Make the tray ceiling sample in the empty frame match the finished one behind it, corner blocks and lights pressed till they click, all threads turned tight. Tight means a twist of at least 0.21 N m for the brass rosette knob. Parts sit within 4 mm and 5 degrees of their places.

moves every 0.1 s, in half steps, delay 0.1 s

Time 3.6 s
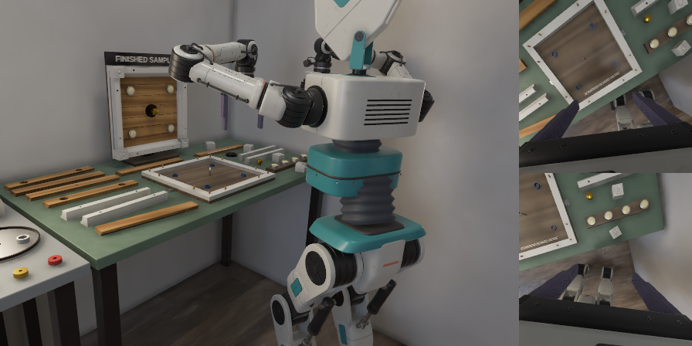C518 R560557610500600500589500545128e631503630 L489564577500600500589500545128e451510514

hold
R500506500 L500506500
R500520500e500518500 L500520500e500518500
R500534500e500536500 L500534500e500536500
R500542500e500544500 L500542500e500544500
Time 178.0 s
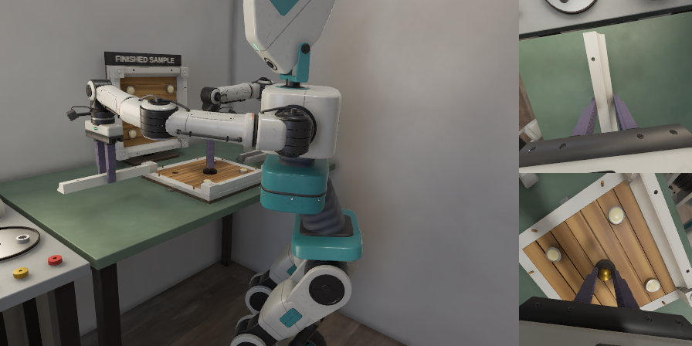C518 R458607597500600500551500414036e508536653 L390599519500600500422500563037e443540467

R500500500498390500500
R500500500498390500500
R500500500500392500500e500498500
R500500500500392500500
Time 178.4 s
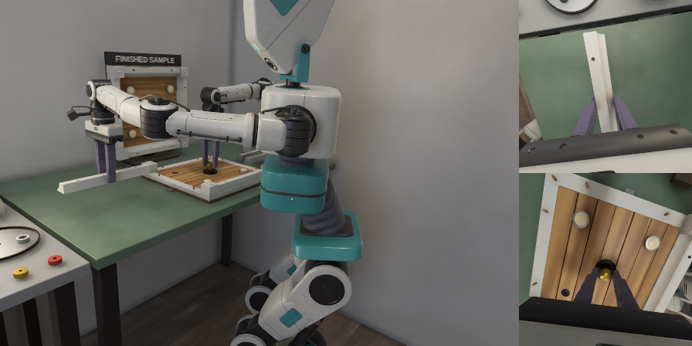C518 R458607597500600500595500469036e508536653 L390599519500600500422500563037e443540467

R500500500500390500500
R500500500500390500500
R500500500500390500500e502500502
R500500500500390500500
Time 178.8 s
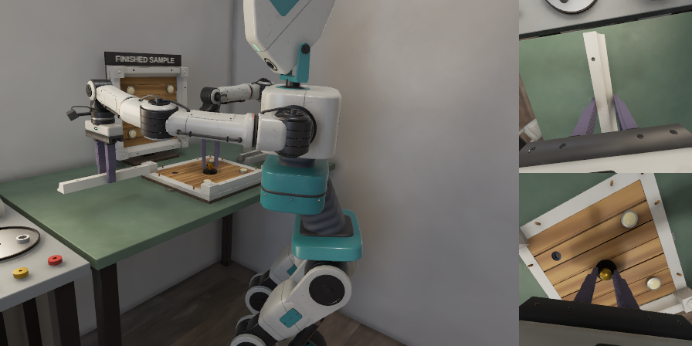C518 R458607596500600500587500550036e508537653 L390598519500600500422500563037e443540467

R500500500500392500500
R500500500500392500500
R500500500500390500500e500498500
R500500500500390500500
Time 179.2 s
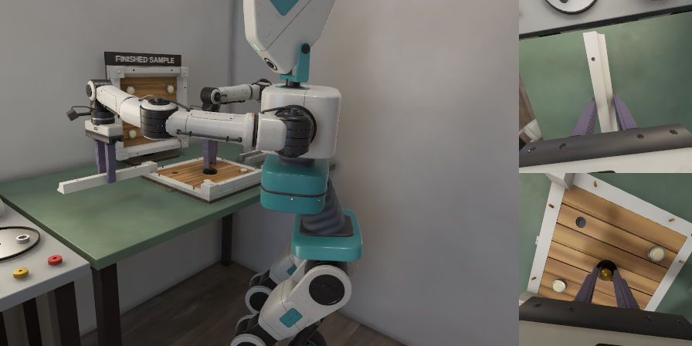C518 R458607596500600500522500598036e508537653 L390599519500600500422500563037e443540467

R500500500500390500500
R500500502500390500500
R500500502500398500500e500500500
R500500500500438500500
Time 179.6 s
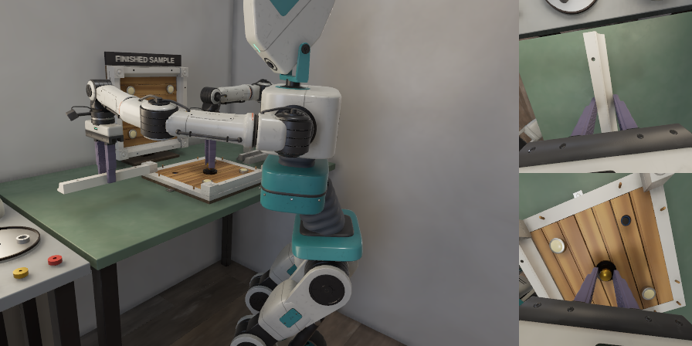C518 R458607597500600500444500583036e508538653 L390598519500600500422500563037e443540467

R500500498500478500500
hold
R500500500500500500480
hold
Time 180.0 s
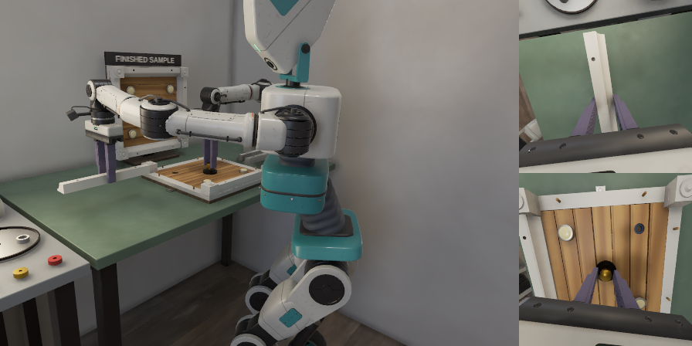C518 R458607596500600500436500577036e508538653 L390598519500600500422500563037e443540467

hold
hold
hold
hold
R500500500500546500500
